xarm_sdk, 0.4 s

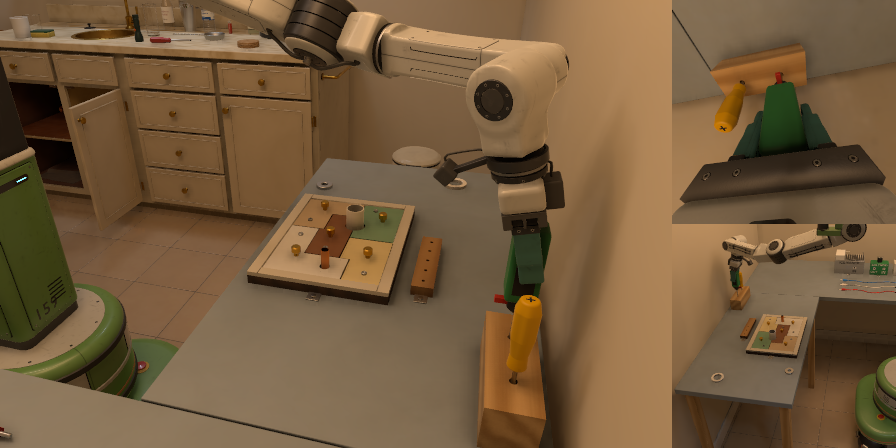R 1011 -178 197, 26 0 -97, 0 100 0, 46. Base. Camera 918 -781 560, -23 84 -48, 96 26 0
arm.set_servo_cartesian([1010.7, -178.1, 197.4, 180.0, 15.0, 179.8])
arm.set_gripper_position(419)
base.move(0.0, 0.0, 0.0)

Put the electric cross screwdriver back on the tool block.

arm.set_servo_cartesian([1010.5, -177.4, 174.9, 180.0, 15.0, 179.9])
arm.set_gripper_position(329)
base.move(-0.1, 0.1, 0.0)
